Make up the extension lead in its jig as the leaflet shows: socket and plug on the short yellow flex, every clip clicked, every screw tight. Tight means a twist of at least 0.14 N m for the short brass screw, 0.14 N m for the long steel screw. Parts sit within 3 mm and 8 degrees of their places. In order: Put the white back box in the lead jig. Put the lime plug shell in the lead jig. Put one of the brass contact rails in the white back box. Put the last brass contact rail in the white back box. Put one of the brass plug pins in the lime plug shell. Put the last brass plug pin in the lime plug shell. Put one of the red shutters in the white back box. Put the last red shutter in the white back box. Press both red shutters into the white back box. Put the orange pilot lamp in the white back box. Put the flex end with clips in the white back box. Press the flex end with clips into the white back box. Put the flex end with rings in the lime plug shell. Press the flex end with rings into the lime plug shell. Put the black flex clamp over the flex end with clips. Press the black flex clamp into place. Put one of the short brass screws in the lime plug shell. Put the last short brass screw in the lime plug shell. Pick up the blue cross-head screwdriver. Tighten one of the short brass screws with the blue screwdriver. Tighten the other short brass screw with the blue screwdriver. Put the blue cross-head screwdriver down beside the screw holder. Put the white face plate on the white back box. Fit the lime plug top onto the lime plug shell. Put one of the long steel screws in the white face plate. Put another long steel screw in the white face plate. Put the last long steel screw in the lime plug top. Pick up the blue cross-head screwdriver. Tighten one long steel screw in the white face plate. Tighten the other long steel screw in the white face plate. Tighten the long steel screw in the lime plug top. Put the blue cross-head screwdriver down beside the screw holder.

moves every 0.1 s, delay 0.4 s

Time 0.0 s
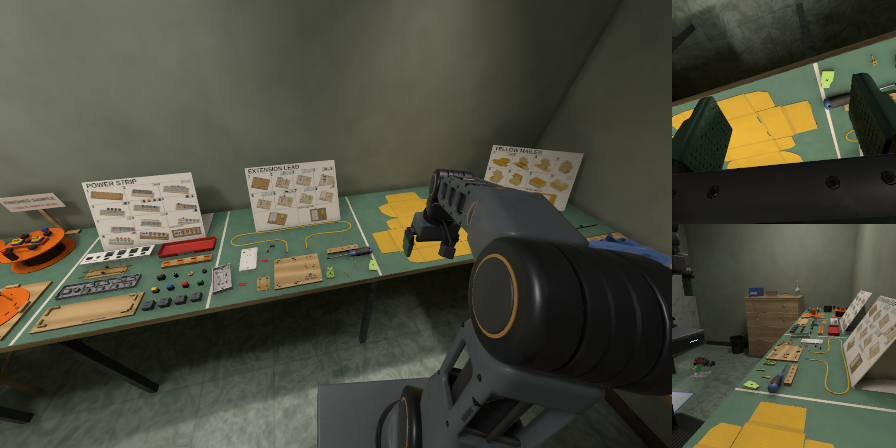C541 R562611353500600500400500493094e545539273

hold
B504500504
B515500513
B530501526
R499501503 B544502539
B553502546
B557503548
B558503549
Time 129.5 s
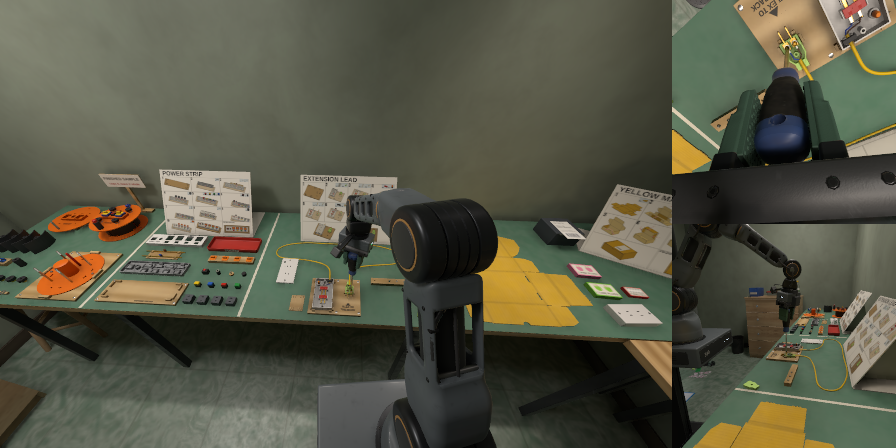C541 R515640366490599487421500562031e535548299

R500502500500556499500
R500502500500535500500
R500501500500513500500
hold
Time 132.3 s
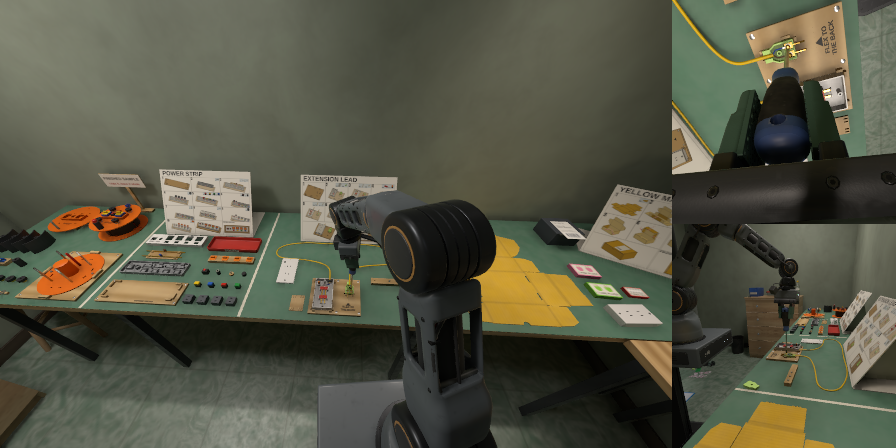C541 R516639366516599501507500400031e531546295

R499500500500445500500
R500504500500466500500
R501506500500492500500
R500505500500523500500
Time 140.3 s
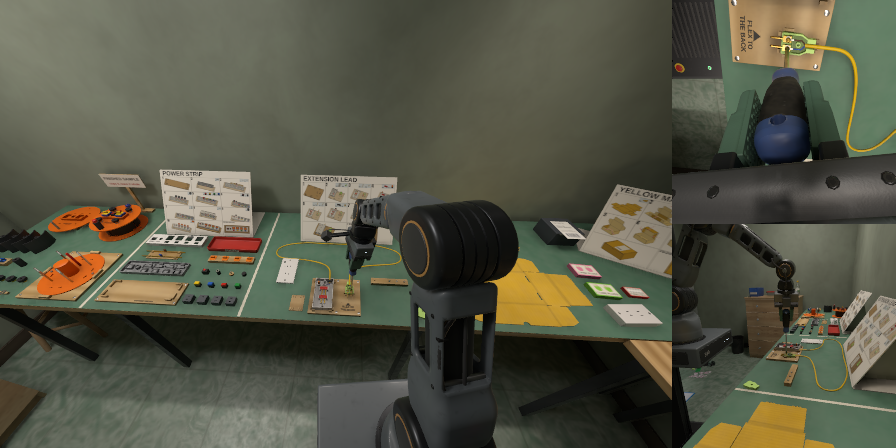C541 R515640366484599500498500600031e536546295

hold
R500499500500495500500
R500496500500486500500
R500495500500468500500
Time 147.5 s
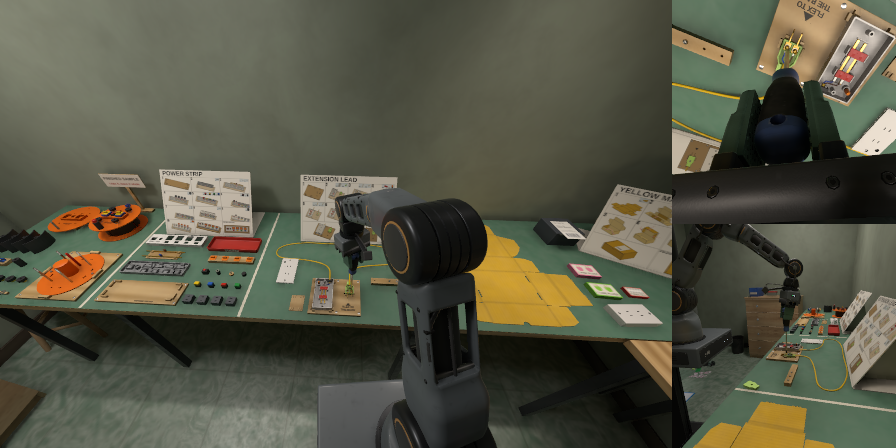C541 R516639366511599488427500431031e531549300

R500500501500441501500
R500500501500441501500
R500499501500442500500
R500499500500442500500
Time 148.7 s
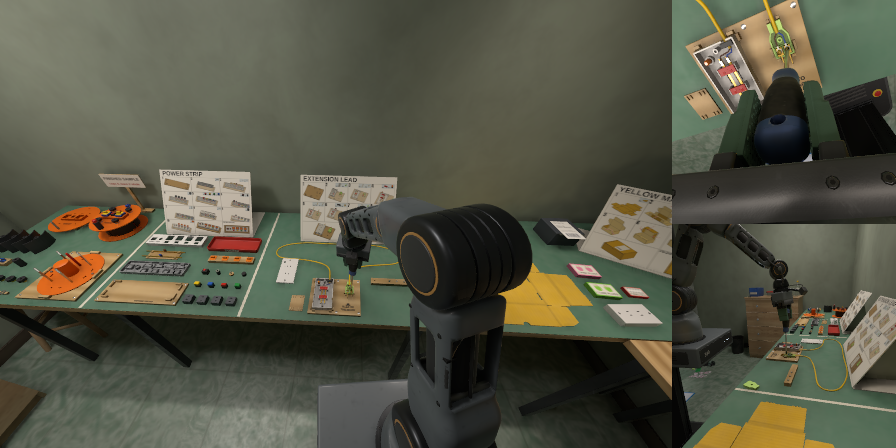C541 R516640366504599516597500477031e534544290

R500502500500561500500
R500502499501561500500
R500502499501561500500
R500502500501561500500
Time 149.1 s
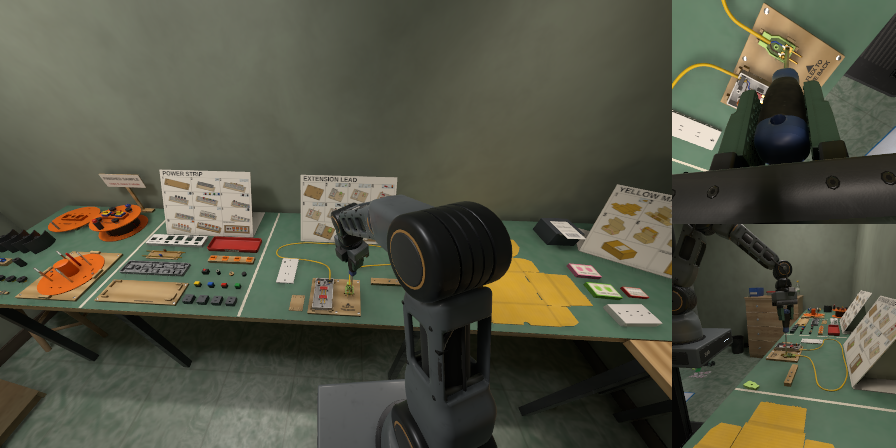C541 R516641366515599507543500410031e531546295

R499502500500561500500
R499502500501561500500
R499502500501561500500
R499502501501561500500
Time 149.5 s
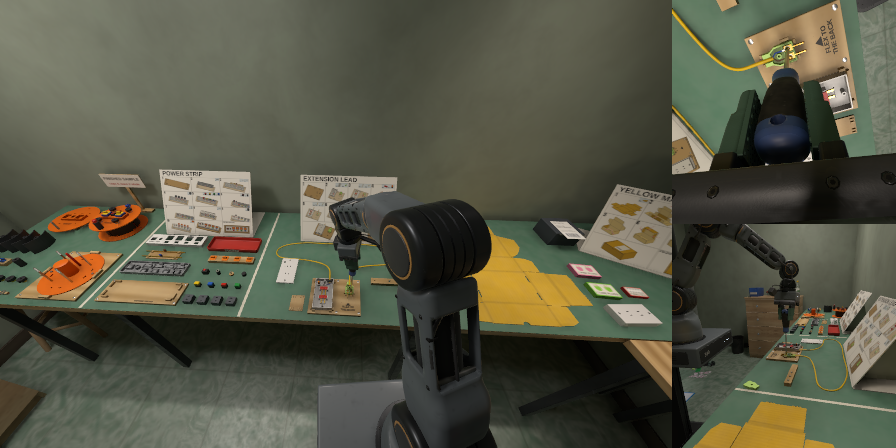C541 R516641366515599493457500410031e531549300

R499502501500561500500
R499502501501561500500
R499502501501561500500
R499502501500561499500
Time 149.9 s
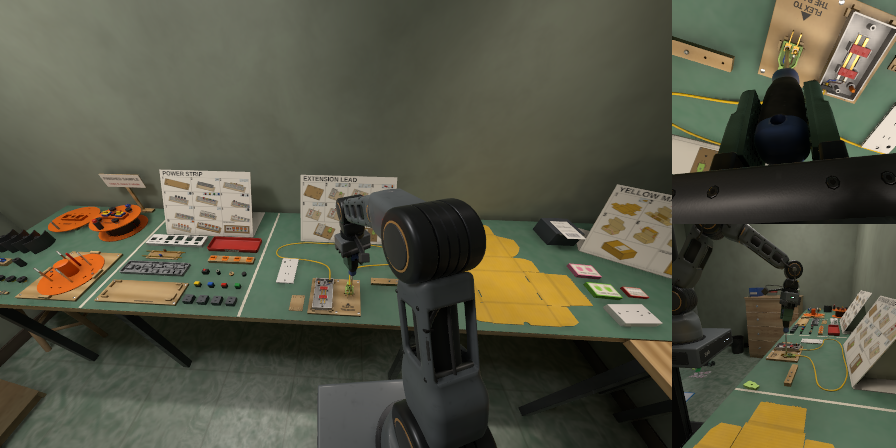C541 R515641366506599485406500466031e532550302

R500502501500561499500
R500502501501561500500
R500502501500561499500
R500503501500561499500
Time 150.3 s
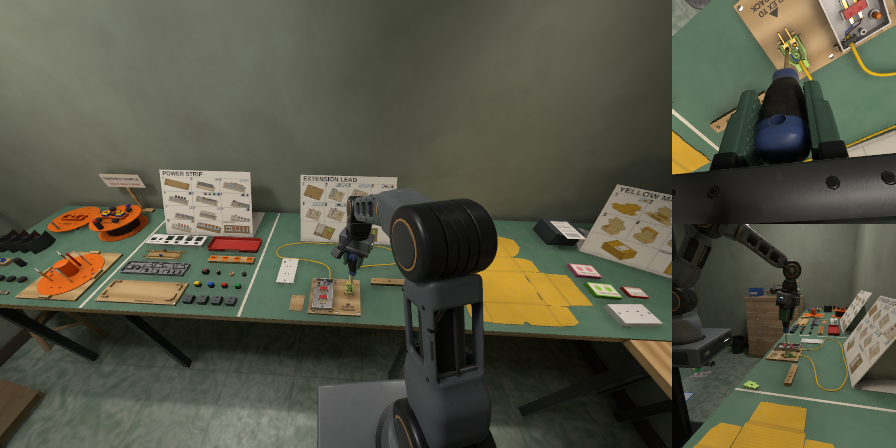C541 R515641366490599487421500561031e535548300

R500503501500557499500
R501502500500536500500
R500502500500514500500
hold
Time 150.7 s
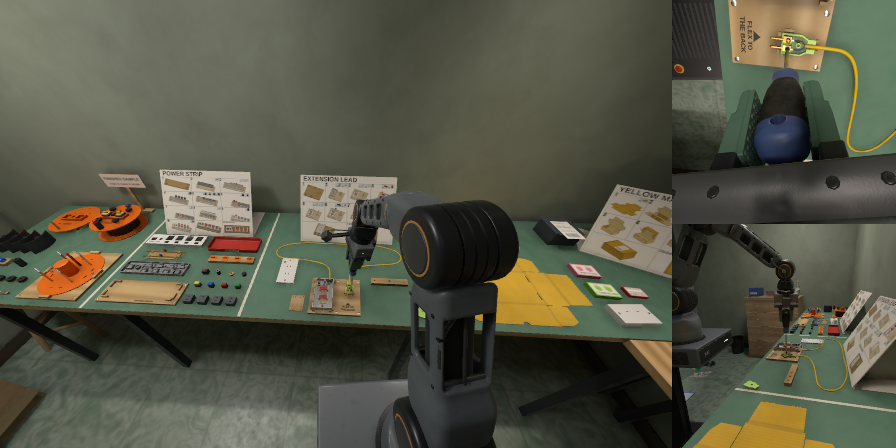C541 R515641366484599498487500599031e536546296

hold
R500499500500495500500
R500496500500486500500
R500495500500469500500
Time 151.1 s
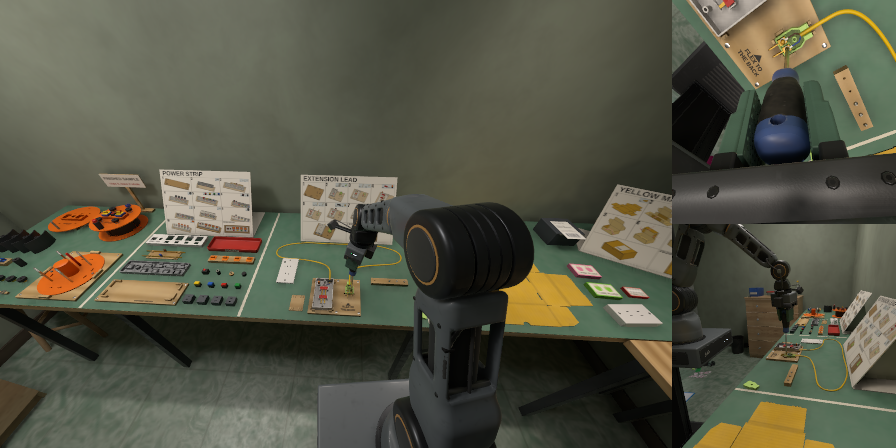C541 R515641366485599507541500591031e537545293

R500497500500454500500
R500499500500447500500
R500499500500446500500
R500500499500446500500
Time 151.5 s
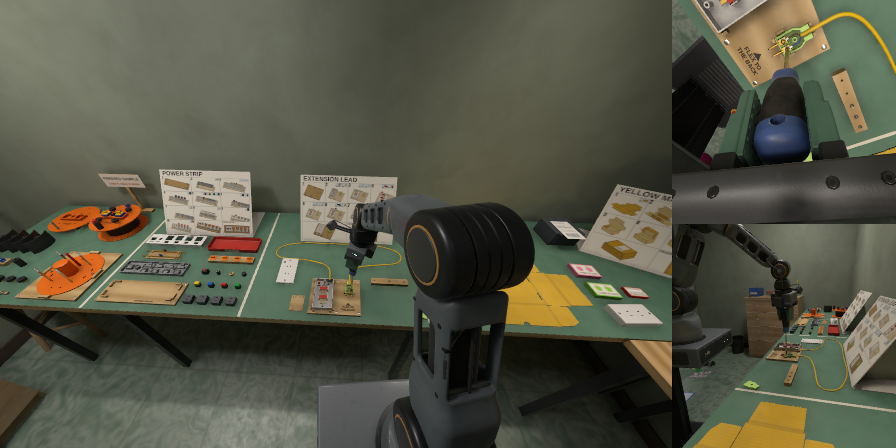C541 R515640366484599505526500597031e537545293

R500500499500446500500
R500500499500446500500
R500500500500446500500
R501500500500446500500
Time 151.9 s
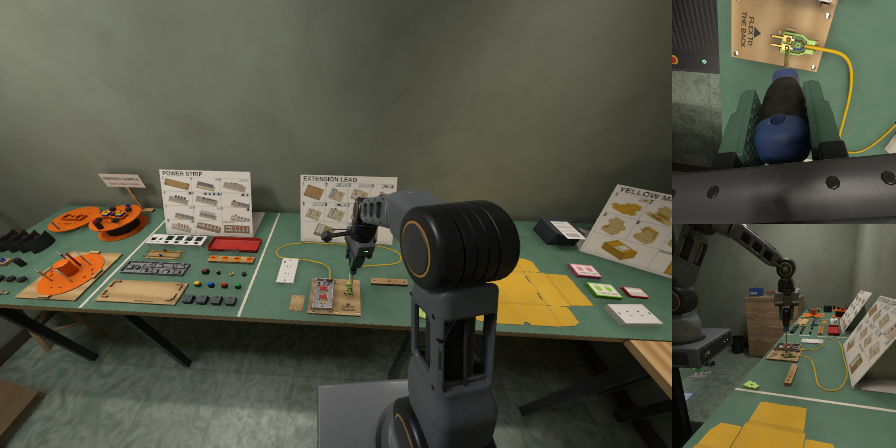C541 R515639366486599492451500587031e536547298

R501500500500446500500
R501500500500446500500
R501500500499445500500
R501500500499446500500
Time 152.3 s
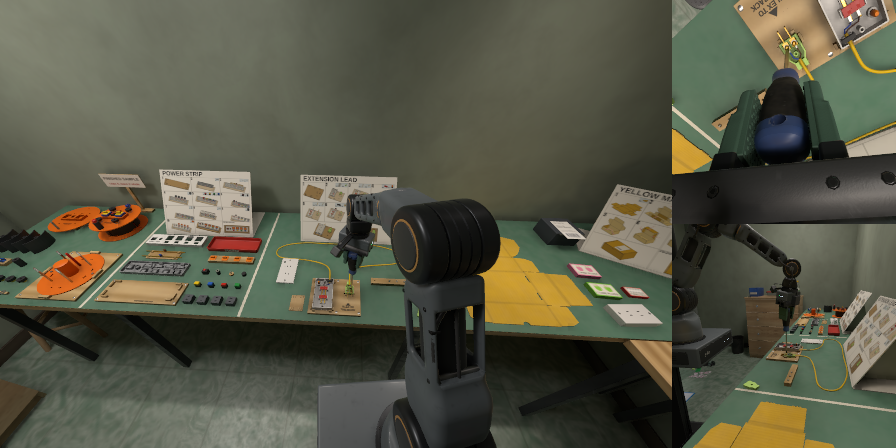C541 R515639366496599485403500524031e534549301

R501500500500446500500
R500499501500446501500
R500500501500450501500
R500503500500468500500
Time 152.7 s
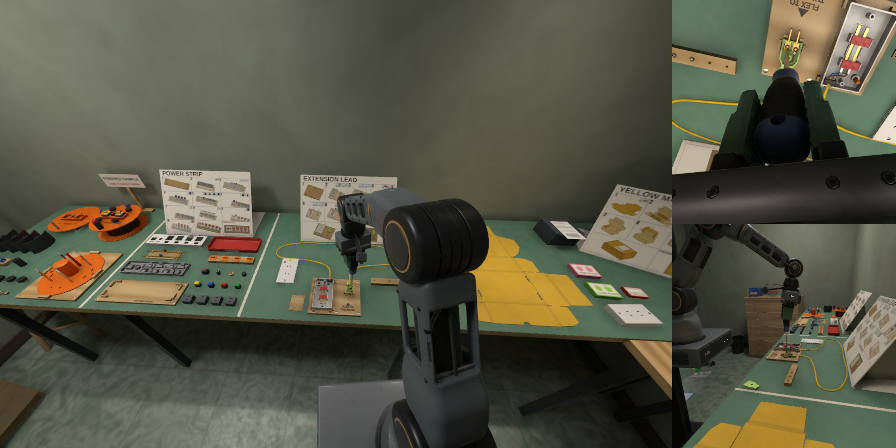C541 R516639366508599486411500455031e532549301

R500506499500492500500
R500505500500521500500
R500503500500543500500
R500502500500553500500
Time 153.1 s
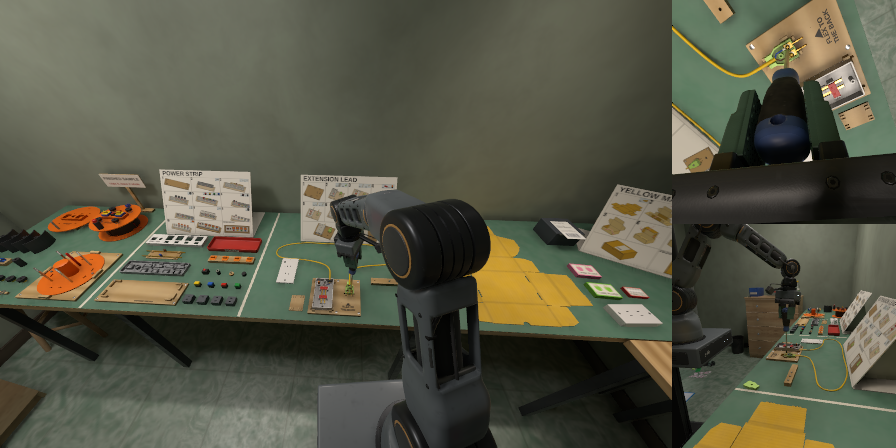C541 R516640366516599496475500403031e531548298

R499502500501556500500
R499502500501556500500
R499502500501552500500
R500502501501533500500
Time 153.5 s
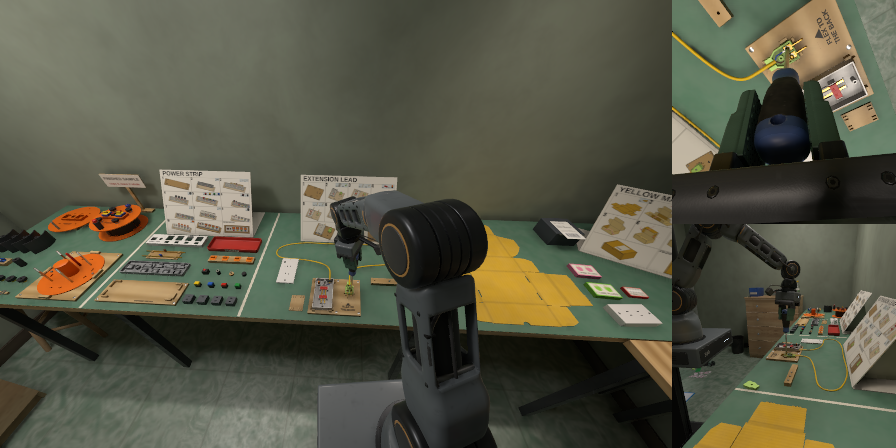C541 R516641366513599490441500419031e531549301

R500502501500513500500
hold
hold
R500502499501525500500
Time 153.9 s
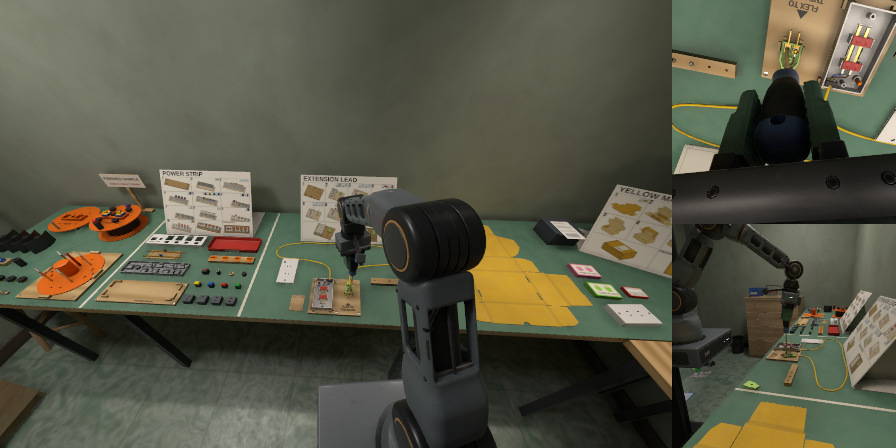C541 R515641366503599484402500481031e532550302

R499502499501545500500
R500502500500534500500
R500502500500513500500
hold
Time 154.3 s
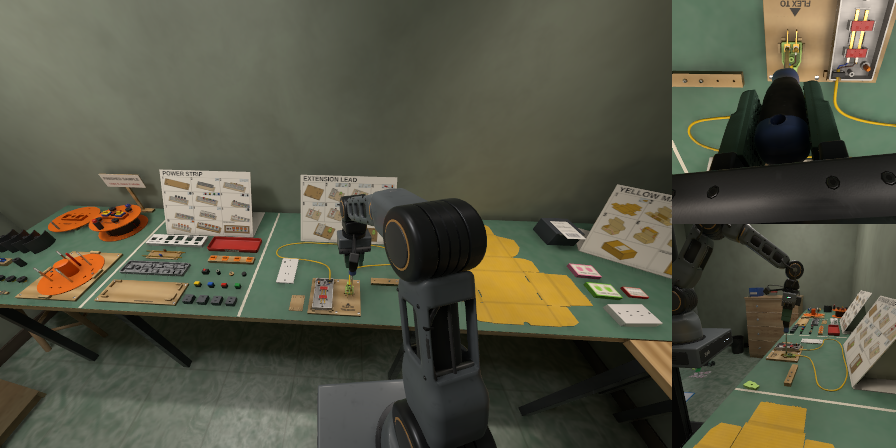C541 R515641366502599483401500486031e532550302

hold
R500502500500525500500
R499502501500545500500
R500502500500535500500
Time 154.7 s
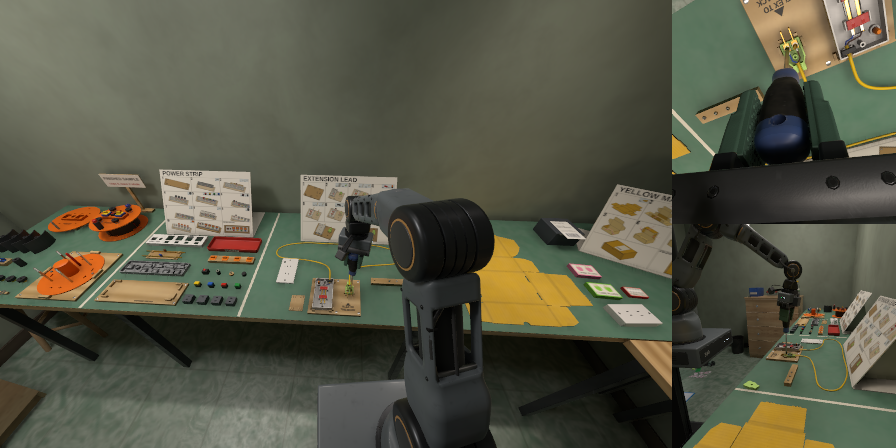C541 R515641365495599484404500529031e534549301

hold
hold
hold
R500502500500511500500
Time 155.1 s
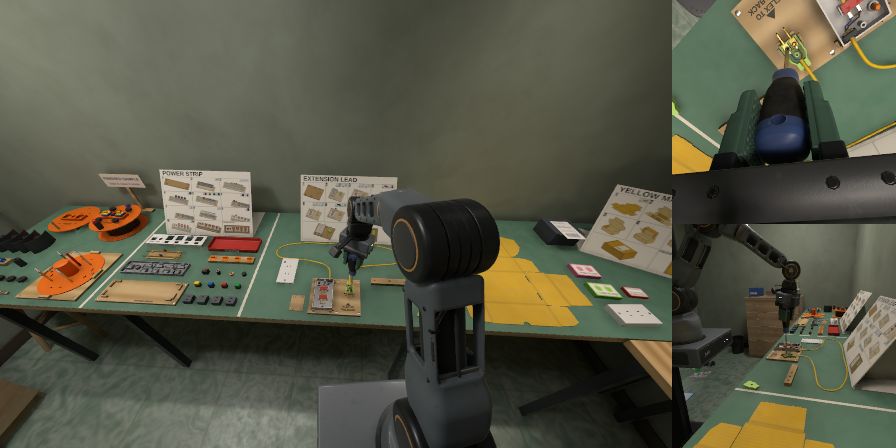C541 R515641366490599487422500563031e535548300

R500502500500519500500
R500502500500515500500
hold
hold
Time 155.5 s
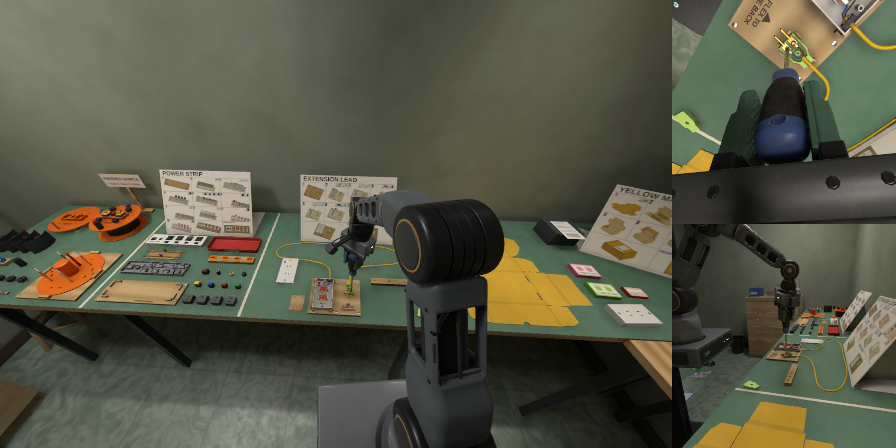C541 R515641365489599488425500566031e535548300

R500502500500511500500
R500503501500519500500
R500502501500515500500
hold
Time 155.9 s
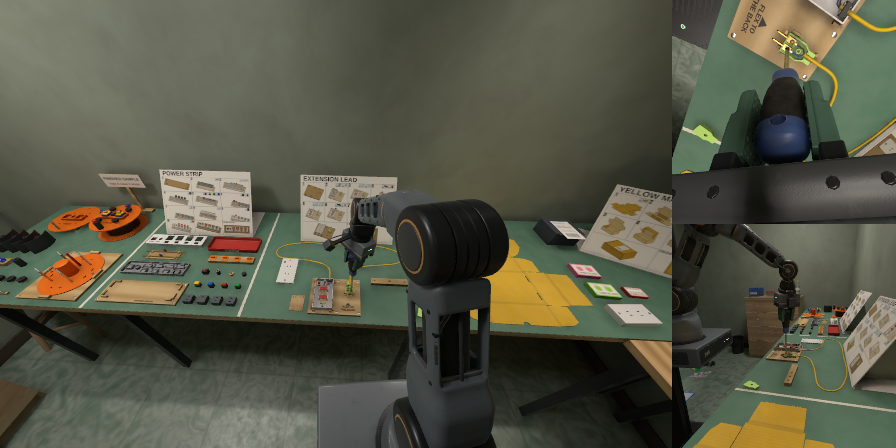C541 R515641365487599490438500578031e536548299

R500502500
hold
R500502500500502500500
R500502500500506500500
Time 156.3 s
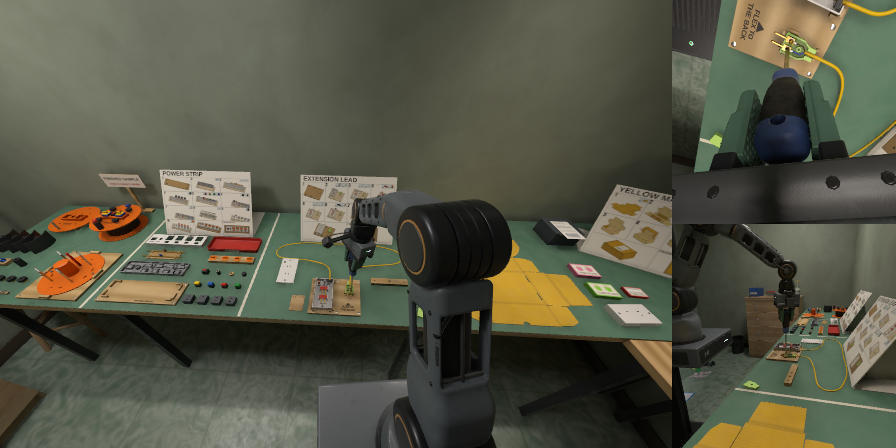C541 R515641366486599492452500587031e536547298

R500502500500510500500
R500502500500508500500
hold
hold
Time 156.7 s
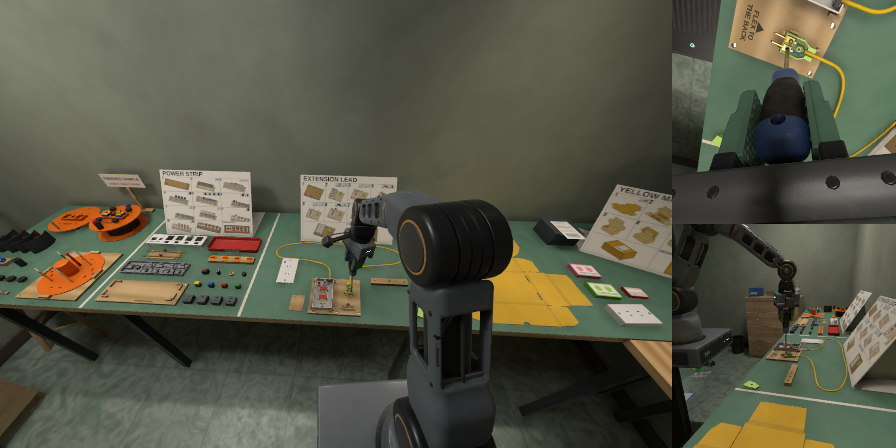C541 R515641366486599493453500588031e536547298

R500502500500489500500
R500501500500477500500
R500499500500481500500
R500497500
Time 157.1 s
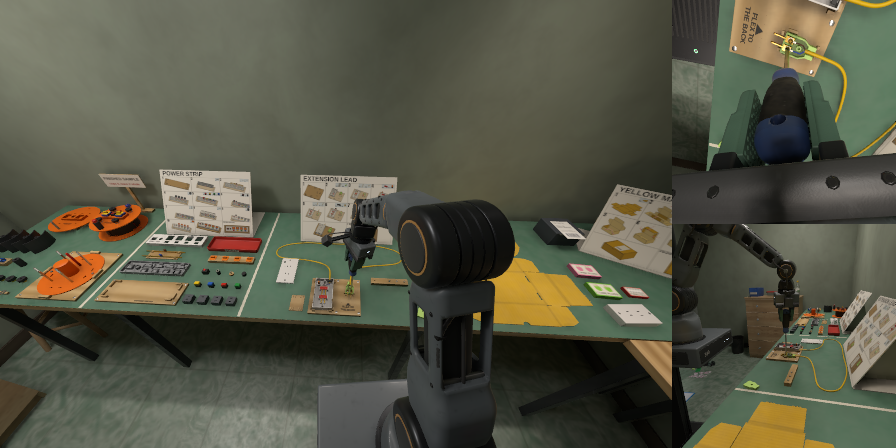C541 R515641365485599493458500591031e536547298

R500495500
R500494500
R500496501
R500498500
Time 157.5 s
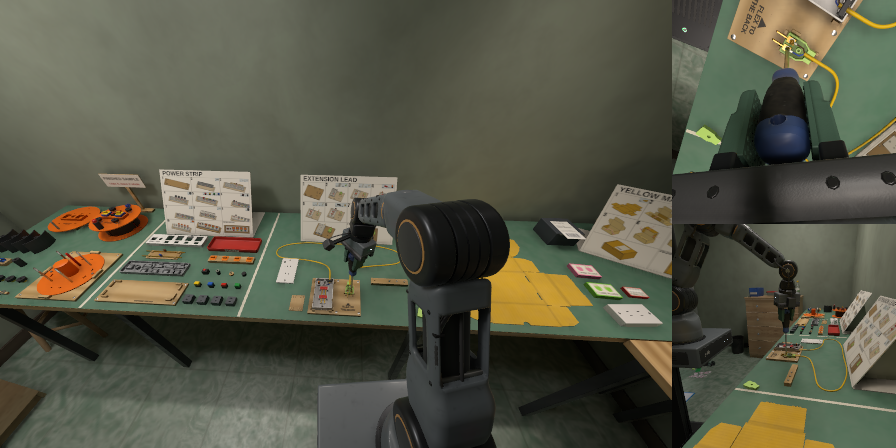C541 R515641365487599490438500578031e536547298

hold
hold
R500499500499480500500
R499498500500460500500
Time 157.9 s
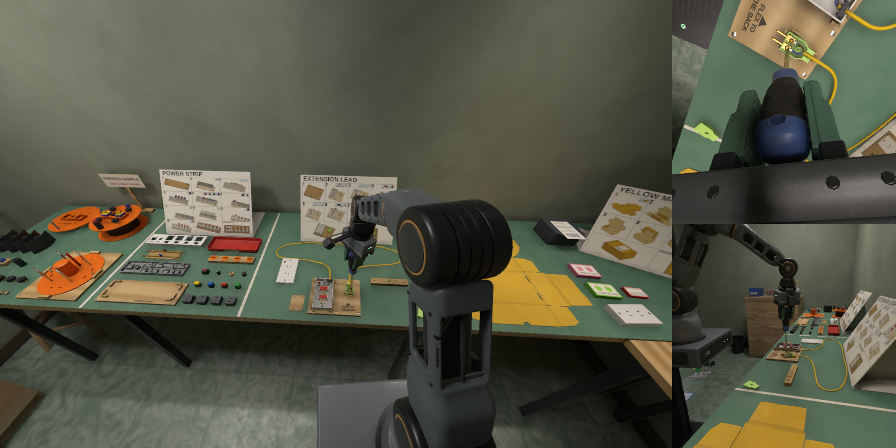C541 R515639365487599490438500578031e536547298

R499498500500450500500
R501499499500448500500
R501500500500447500500
R501500500500446500500
R500499500500446500500
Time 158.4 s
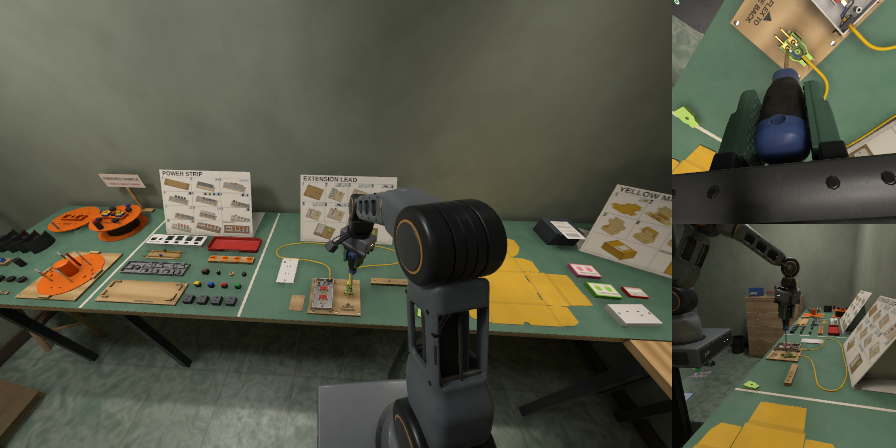C541 R515638365492599486413500550031e534548299

R500499500500446500500
R500500500500446500500
R500500500500446500500
R500500500499446500500
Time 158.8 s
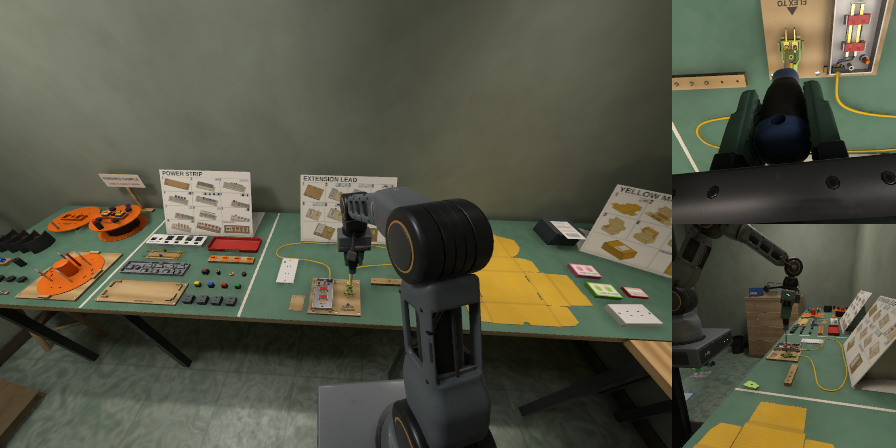C541 R515638365503599484402500482031e533549300

R500499501499445500500
R500500501500445500500
R500500500500446501500
R500500500500446501500
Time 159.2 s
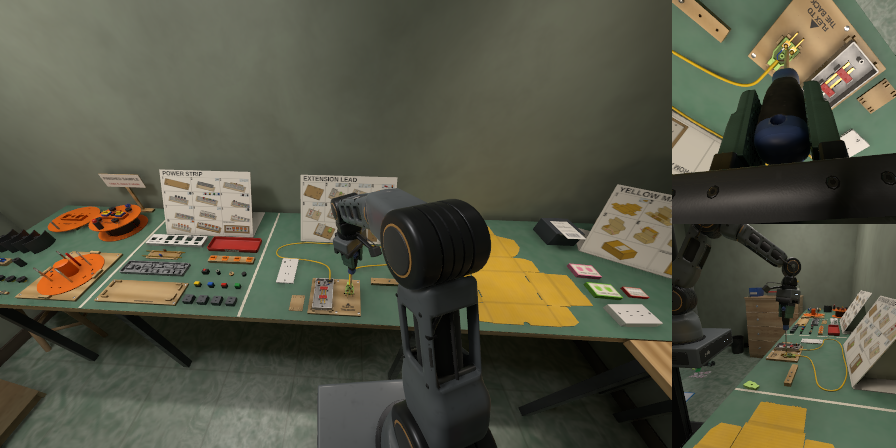C541 R515638365515599493454500411031e531548298

R499499501500446500500
R499499500500446500500
R499500500500447500500
R500500500500454500500
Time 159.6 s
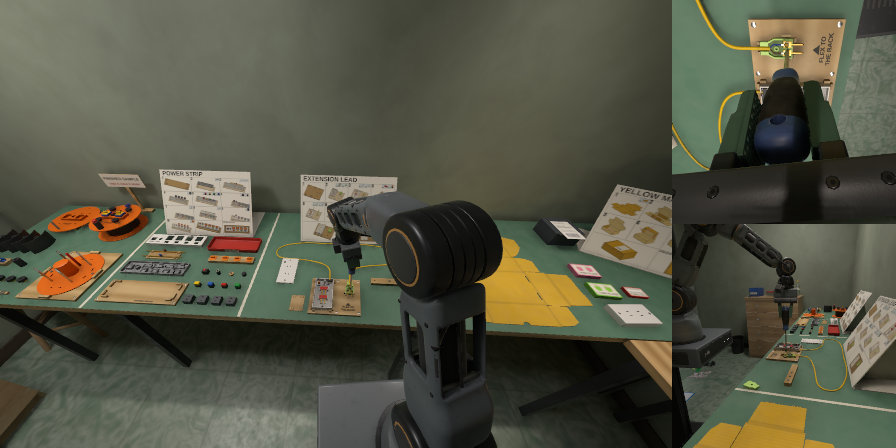C541 R515638365515599505533500406031e532545293

R499500500500463500500
R499500500500479500500
R500500500500493500500
hold
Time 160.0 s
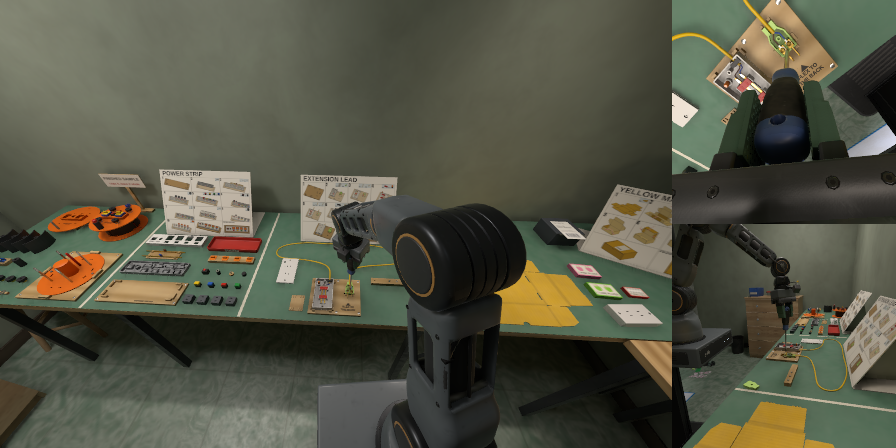C541 R514638366507599515590500457031e534544289

hold
R496500501
R493502503499499500500
R494505502
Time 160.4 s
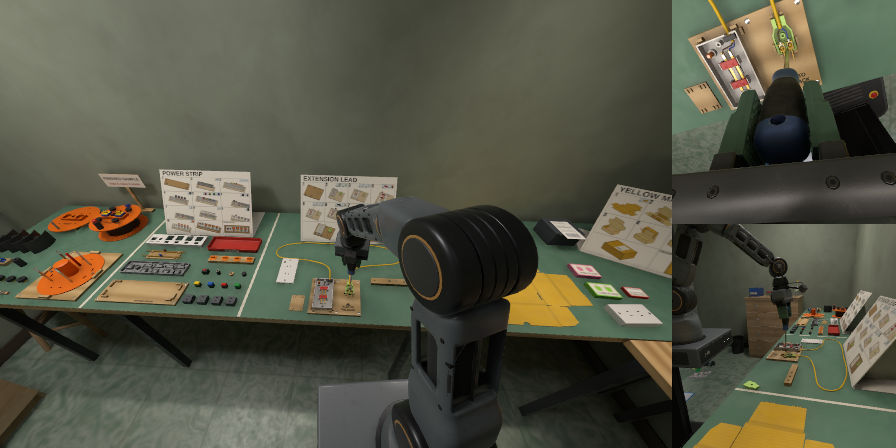C541 R514638366503599516598500482031e534543289

R498506501
hold
hold
R501502500500525500500
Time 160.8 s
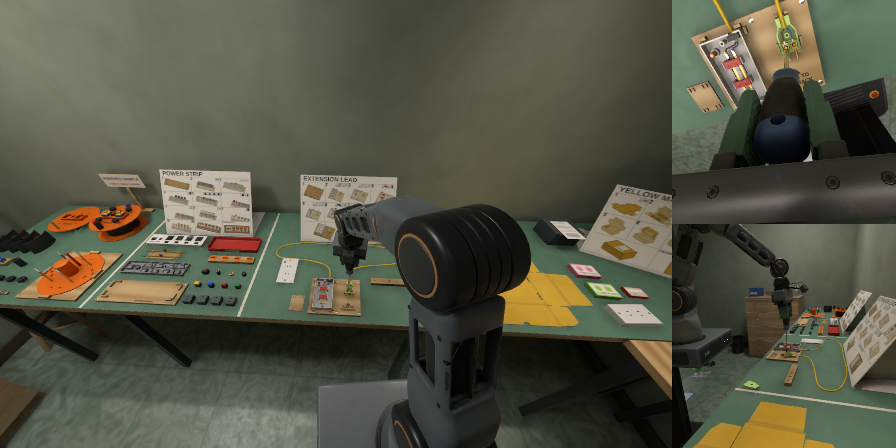C541 R512639366503599515598500482031e533544290

R501502499500550500500
R500502499500560500500
R500502499500561500500
R500502499500561500500
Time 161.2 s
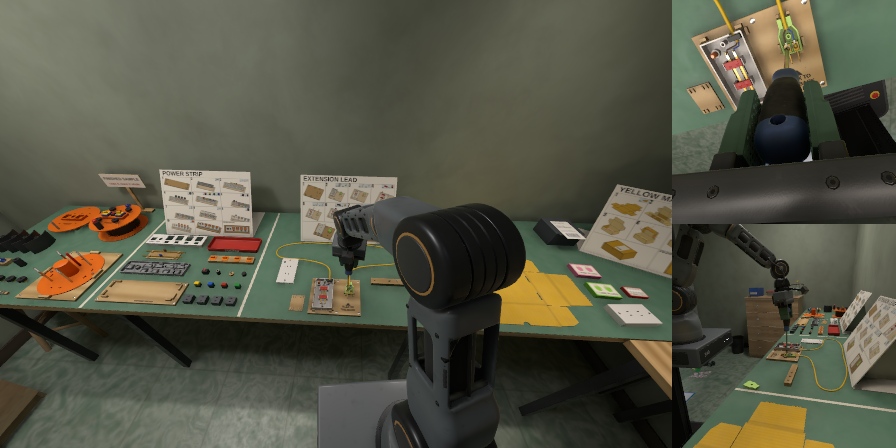C541 R512640366503599516598500478031e533544291

R500502500500560500500
R500502500500561500500
R500501500501561500500
R499501499501560500500
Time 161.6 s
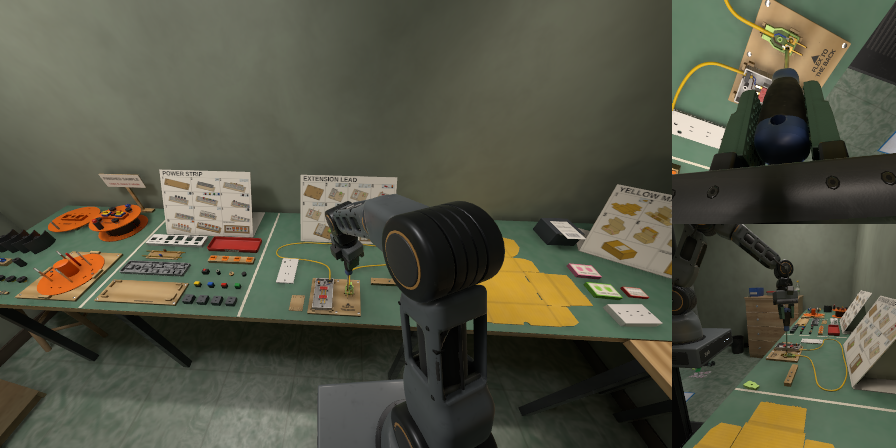C541 R512640366515599507546500411031e531546294

R499501499501560500500
R499501500501561500500
R500501500501561501500
R500501500501560501500
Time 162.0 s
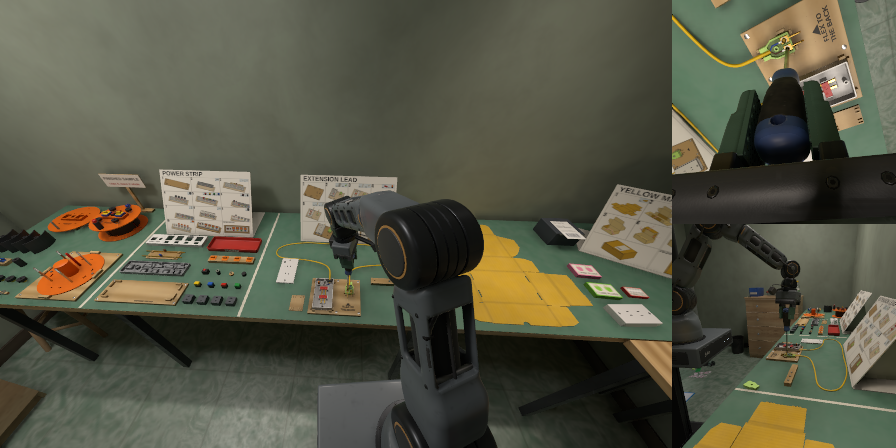C541 R512640366515599492450500413031e529549300

R499501501501560500500
R499501501500560500500
R499501501500560500500
R500501501501560500500
